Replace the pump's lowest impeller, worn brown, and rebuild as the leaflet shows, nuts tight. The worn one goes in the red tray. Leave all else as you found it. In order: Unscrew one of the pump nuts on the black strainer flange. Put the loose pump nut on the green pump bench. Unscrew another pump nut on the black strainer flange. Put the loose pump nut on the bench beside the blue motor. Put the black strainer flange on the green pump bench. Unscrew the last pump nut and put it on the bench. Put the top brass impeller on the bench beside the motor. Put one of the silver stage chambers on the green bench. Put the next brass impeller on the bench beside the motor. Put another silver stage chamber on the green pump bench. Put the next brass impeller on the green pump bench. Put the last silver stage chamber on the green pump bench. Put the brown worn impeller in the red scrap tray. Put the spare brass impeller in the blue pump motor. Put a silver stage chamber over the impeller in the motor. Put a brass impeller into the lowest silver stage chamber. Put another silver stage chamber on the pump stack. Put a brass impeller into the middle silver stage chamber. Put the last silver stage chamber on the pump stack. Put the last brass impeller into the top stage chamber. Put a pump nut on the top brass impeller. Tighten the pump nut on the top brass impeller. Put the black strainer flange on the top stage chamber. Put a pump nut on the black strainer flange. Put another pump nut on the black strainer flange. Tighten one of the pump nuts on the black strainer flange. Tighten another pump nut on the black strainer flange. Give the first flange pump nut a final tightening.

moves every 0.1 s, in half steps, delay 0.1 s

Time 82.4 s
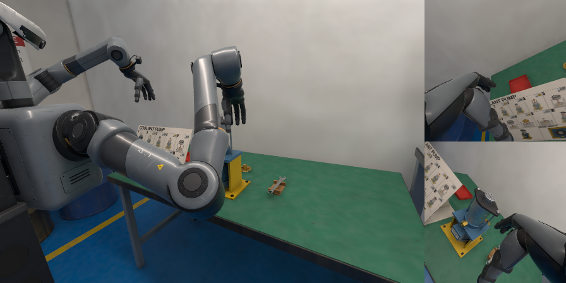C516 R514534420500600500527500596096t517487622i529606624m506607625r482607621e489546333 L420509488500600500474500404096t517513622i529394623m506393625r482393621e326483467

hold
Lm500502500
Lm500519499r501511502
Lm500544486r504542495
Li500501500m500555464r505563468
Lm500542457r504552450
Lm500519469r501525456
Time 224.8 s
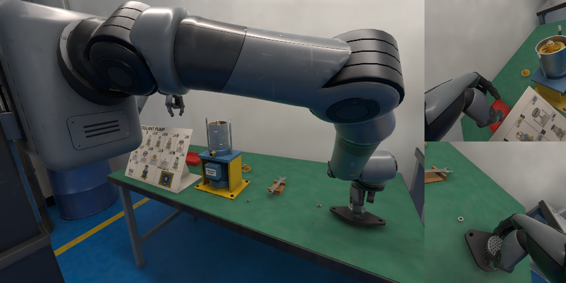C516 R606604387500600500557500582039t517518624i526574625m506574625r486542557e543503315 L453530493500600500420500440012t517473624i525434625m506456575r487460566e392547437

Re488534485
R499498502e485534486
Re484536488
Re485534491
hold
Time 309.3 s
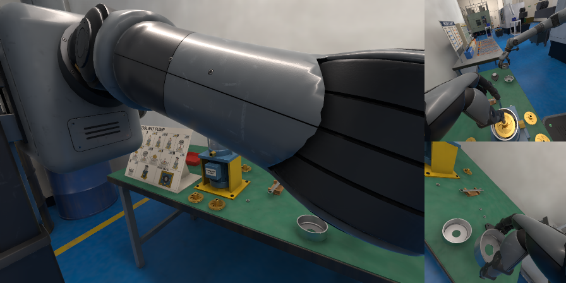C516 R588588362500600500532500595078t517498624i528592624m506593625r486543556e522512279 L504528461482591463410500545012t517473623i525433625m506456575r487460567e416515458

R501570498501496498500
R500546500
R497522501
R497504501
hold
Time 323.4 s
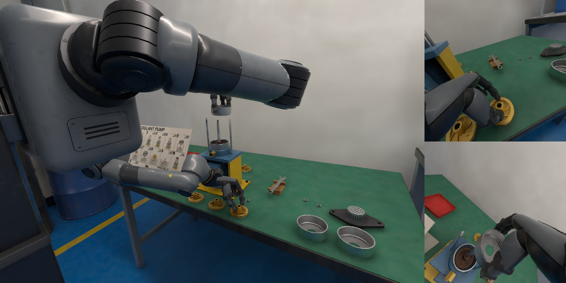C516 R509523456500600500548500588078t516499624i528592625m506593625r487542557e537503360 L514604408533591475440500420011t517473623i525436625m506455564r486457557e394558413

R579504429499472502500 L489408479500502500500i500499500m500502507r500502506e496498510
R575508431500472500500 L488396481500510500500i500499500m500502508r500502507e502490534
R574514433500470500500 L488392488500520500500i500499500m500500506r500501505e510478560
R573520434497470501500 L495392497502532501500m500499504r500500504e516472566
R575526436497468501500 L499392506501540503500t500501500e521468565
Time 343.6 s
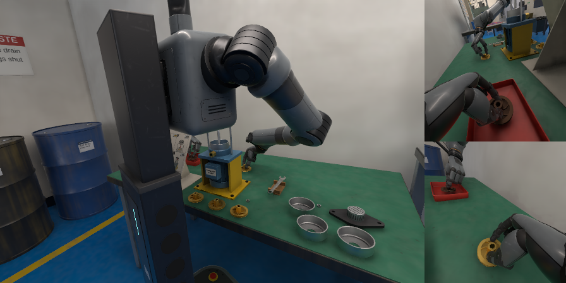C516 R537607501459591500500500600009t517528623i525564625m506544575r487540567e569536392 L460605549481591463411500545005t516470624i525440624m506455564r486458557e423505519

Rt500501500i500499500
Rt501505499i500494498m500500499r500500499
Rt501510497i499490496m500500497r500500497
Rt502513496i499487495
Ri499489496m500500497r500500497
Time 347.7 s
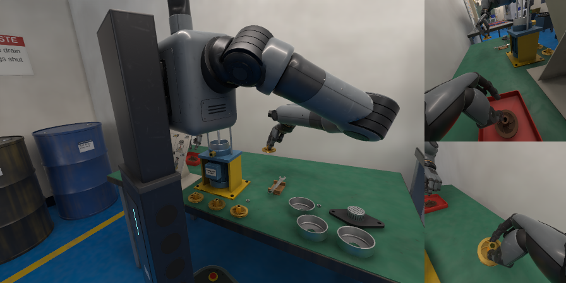C516 R565573476460591510524500597005t517531623i525561625m506545563r486543556e584522358 L465590548484593466408498538012t516474623i525434625m506457572r487459563e417491518

R562438444499514502500 L580426481510478499500t501500500
R562438444499514502500 L578428480511476497500r500500501
R561438443500514500500 L578428480511478497500
R560438445500514500500 L578430480511478497500
R561438446500514500500 L580428481513478498500
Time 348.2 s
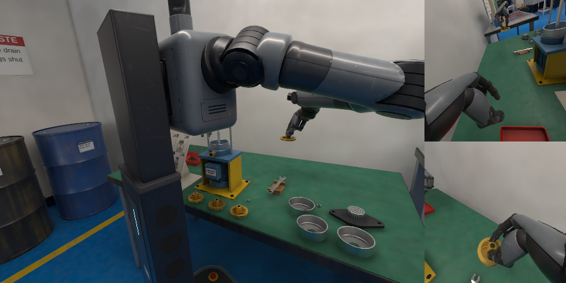C516 R582556462462591516537500593005t517531623i525561625m506545563r486543556e586508341 L487570543491596473402496518013t517474623i525434625m506456575r487460567e416471515

R562438444499514502500 L579428483512478500500
R562438444499512502500 L579428483511478497500
R561438446500512500500 L580430481511476497500
R560438445500514500500 L580430481513476498500
R560438445500514500500 L578430480511478497500
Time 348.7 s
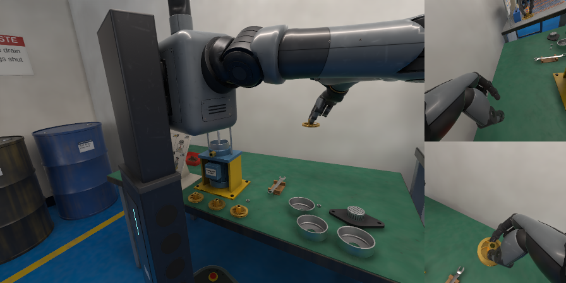C516 R600539447464591521549500587005t517531623i525561625m506545563r486543556e582492328 L509551539496598483400495497013t517474623i525434625m506456575r487460567e417461512

R562438444500514500500 L581428479511478497500
R558440447497514501500 L580430481510478499500
R553446452497512501500 L579430483513476498500e520572536
R543456465500508500500 L578432484513476498500e540576541
R529470476500506500500 L573436484511478497500e555574541
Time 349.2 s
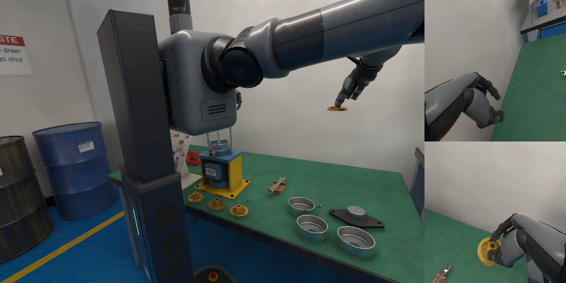C516 R616523432467591525560500580005t517531623i525561625m506545563r486543556e576479321 L530531534499600493403497476013t517474624i525434625m506456575r487460567e419472517

R516486486 L557450488508484498500e554556531
L539466491506490499500e542528519
L518484494e525512508
Re498496499 L503494499
hold
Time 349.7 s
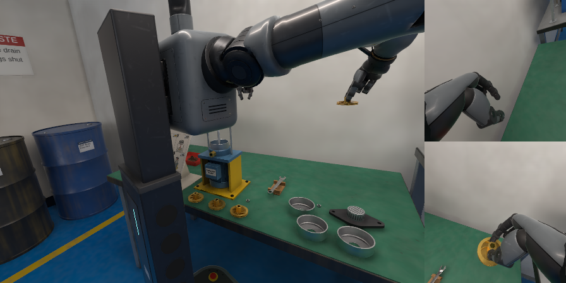C516 R620520429468591525562500578005t517531623i525561625m506545563r486543556e575476320 L544520532500600500407500463013t517474624i525434625m506456575r487460567e431484524

hold
hold
hold
B497500501
B489500505
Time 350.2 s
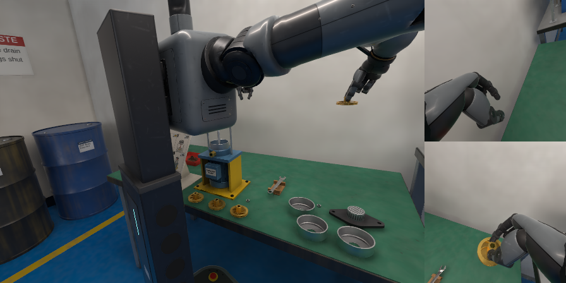C516 R620520429468591525562500578005t517531623i525561625m506545563r486543556e575476320 L544520532500600500407500464013t517474624i525434625m506456575r487460567e431484524

B478500512
B467499519
L491494495501498498500 B456499526
R492494498 L492496498 B448498529
R496496500 B441498531
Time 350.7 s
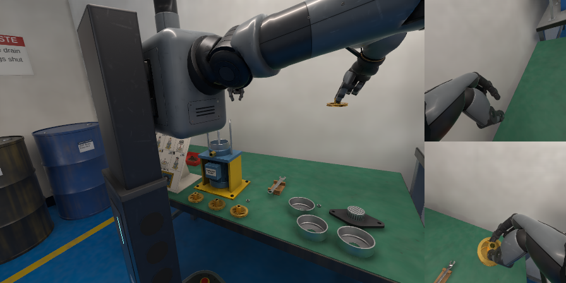C516 R608520428466591524558500581005t517531623i525561625m506545563r486543556e567476316 L527520527500600500409500459013t517474624i525434625m506456575r487460567e414484514

L497498498 B437498533
Rt502512497 B435498532
B435498533
B437498532
B441498529
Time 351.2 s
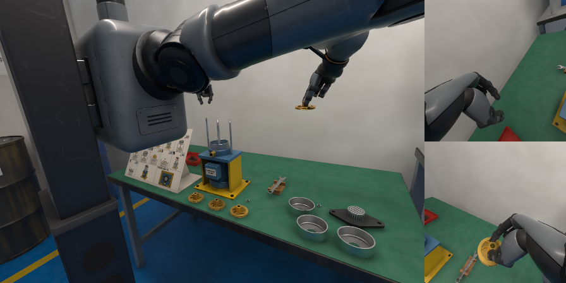C516 R577519422464591520548500588005t516531623i525561625m506545563r486543556e551476307 L485520510500600500415500448013t517474624i525434625m506456575r487460567e374483484

B448498525
B457499520
B468499514
R506504501 L508504502 B478499509
B490499504
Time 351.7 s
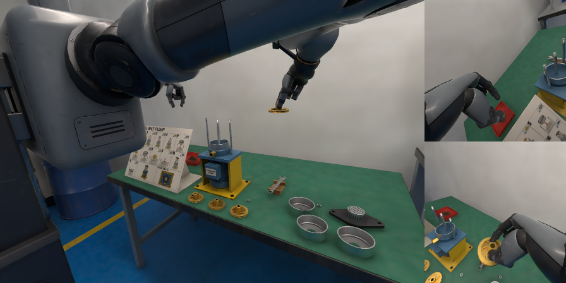C516 R553519414463591517540500592005t516531623i525561625m506545563r486543556e538476298 L454519494501600500420501440013t517474624i525434625m506456575r487460567e347483459

hold
L504502505
hold
Rt504512497
hold
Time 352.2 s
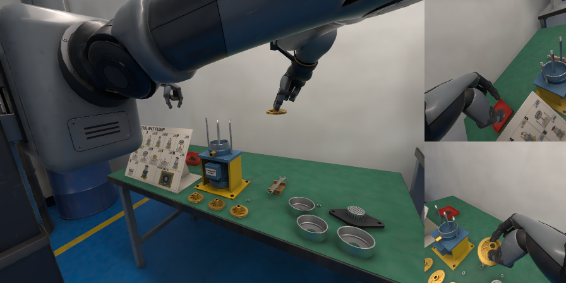C516 R552520414462591516540500592005t516531623i525561625m506545563r486543556e537476296 L452520493500600500420500440013t517474624i525434625m506456575r487460567e345484456

R498496499
hold
hold
hold
R480500518500486500500 L502510473498498499500 B500500500
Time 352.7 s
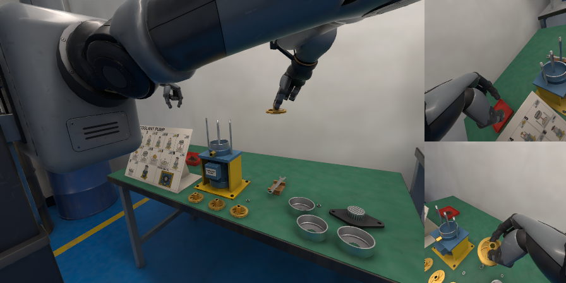C516 R552520414462591516540500592005t516531623i525561625m506545563r486543556e537476297 L452520493500600500420500440013t517474624i525434625m506456575r487460567e345484456

R458500542500470500500 L505520447498496496500
R442502563500460500500 L508532425496496495500
R437504569500454500500 L508536418494496494500
R451504552500466500500 L507528439
R472500527500480500500 L504514467497498498500
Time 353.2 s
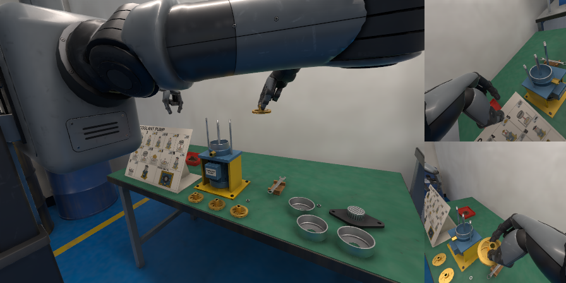C516 R541520425459591505513500599005t516531623i525561625m506545563r486543556e543488311 L454526478504600497422501438013t517474624i525434625m506456575r487460567e342484454

R484498514500488500500 L501508479
R485500512503490499500 L501508479498500499500
R486500515502492501500 L503508480498500499500
R486500515500492500500e502506513 L504510482e503524502
R486500515500490500500e503502523 L504512482498500499500e505554503
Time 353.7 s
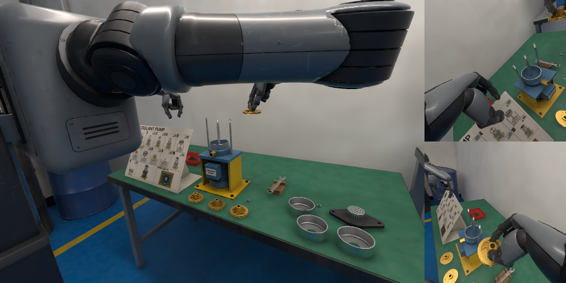C516 R535521431459591500499500600005t516531623i525561625m506545563r486543556e545492319 L455529471505600495423501437013t517474624i525434625m506456575r487460567e342486454

R486500515500490500500 L504508482e509584501
R484500514500490500500 L509508477501502498500e532638494
R486500515500490500500 L505508480501500498500e558684474
R484500518500488500500 L499512483498496499500e578698445
R479500522500484500500 L498520480496496500500e595682418
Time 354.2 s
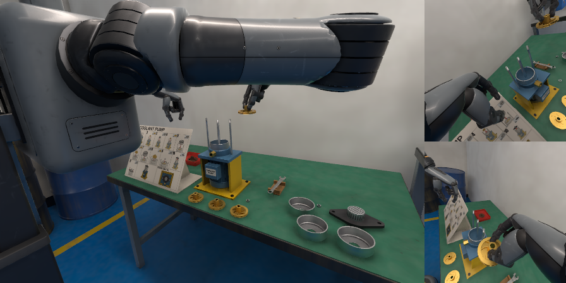C516 R531521435459591496490500599005t516531623i525561625m506545563r486543556e545493326 L457531466507600495422502437013t517474624i525434625m506456575r487460567e348516452

R474500527500482500500 L501526475497496501500e600646406
R472500527500482500500 L504528470497498501500e588608406
R473500525500482500500 L505526468498498499500e574576409
R472500527500480500500 L505526468498498499500e559556414
R459502543501470498500 L508544460498498499500e532542409
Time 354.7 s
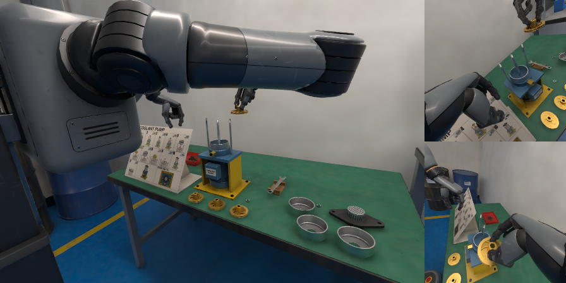C516 R525521442460591489474500596005t516531623i525561625m506545563r486543556e545496337 L457537459510599492425502434013t517474624i525434625m506456575r487460567e372552428

R439502566501458498500t504513496 L514570450495496497500e489530407
R425504576500452500500 L515586446494494494500e466520402
R425506576500456500500 L514592447494494494500e458510408
R441510558500460500500 L520590444493494493500
R461514537501462498500 L529586441493494493500
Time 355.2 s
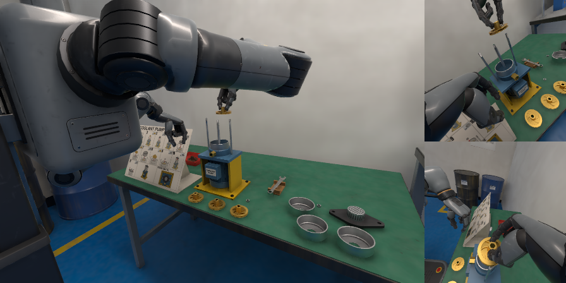C516 R509523458467591475440500580005t516531623i525561625m506545563r486543556e536496365 L461556446513598488428501431013t517474624i525434625m506456575r487460567e370559403

R481512519503474499500 L542578439493494493500
L554568439494494491500e499500464
R501500498500500500500 L567554440495494492500e512502491
L576542441494494494500e528506512
L583532445493494493500e536506536
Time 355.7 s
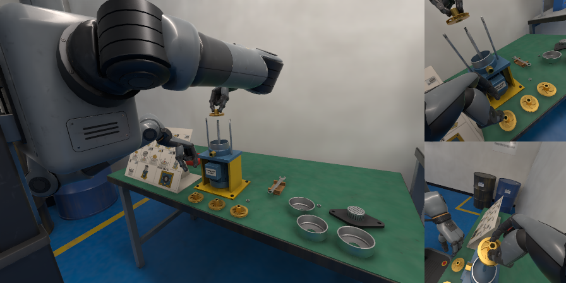C516 R503525463472591470426500567005t516531623i525561625m506545563r486543556e528494376 L474575430521596483432501426013t517474624i525434625m506456575r487460567e367559392

L586530447493494493500e541504556
L586528447494494491500e548502563
L585528446494494491500e557498561
R500498500 L579536452493494493500e557494561
L567548459493494493500e552490557
